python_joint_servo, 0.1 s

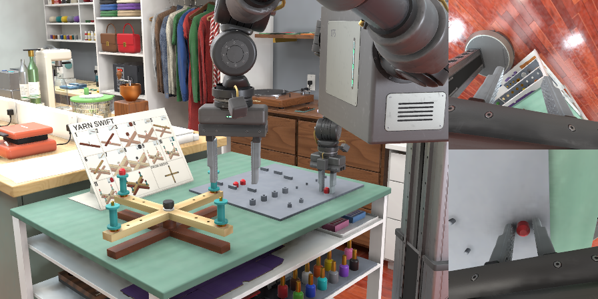R joints 99 136 -147 109 -43 -21 14, -20 -571 23, 0 0 -100, -69 73 1, 29. L joints 120 40 -114 134 -71 13 76, 401 259 336, 0 0 -100, 96 -27 0, 60. Torso joints 896. Base. Camera 509 1137 600, -10 -97 -24, -99 11 -1
right.servo_j([1.728, 2.374, -2.560, 1.899, -0.750, -0.361, 0.243])
right.gripper.move(0.029)
left.servo_j([2.096, 0.697, -1.994, 2.346, -1.241, 0.235, 1.331])
left.gripper.move(0.060)
torso.move(0.896)
base.move(0.000, 0.000, 0.000)

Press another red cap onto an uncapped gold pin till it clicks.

right.servo_j([1.730, 2.373, -2.562, 1.896, -0.749, -0.360, 0.242])
right.gripper.move(0.000)
left.servo_j([2.096, 0.696, -1.994, 2.346, -1.241, 0.235, 1.332])
